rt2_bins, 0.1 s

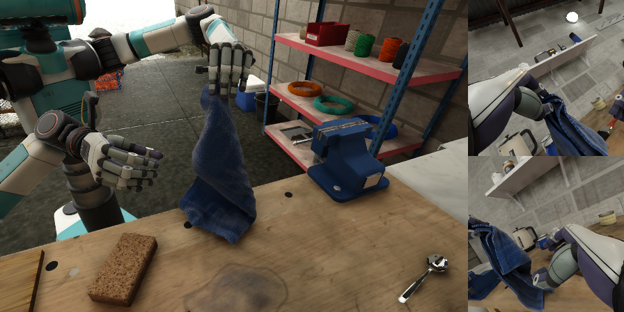R 593 -90 291, 75 58 -31, 66 -68 32, 58, tips 15 11 122, 21 84 123, 4 84 123, -12 85 120, -28 85 105. L 668 12 409, 41 -78 -47, -23 41 -88, 0, tips 16 -39 123, 22 -53 121, 3 -48 124, -13 -47 119, -28 -50 106. Camera 915 -317 566, -44 69 -58, 84 55 2

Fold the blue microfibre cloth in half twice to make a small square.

0 128 128 128 128 128 128 94 128 128 128 128 128 128 128 128 128 128 128 128 128 128 128 128 128 128 128 128 128 255 128 128 128 128 128 128 128 128 128 128 128 128 128 128 128
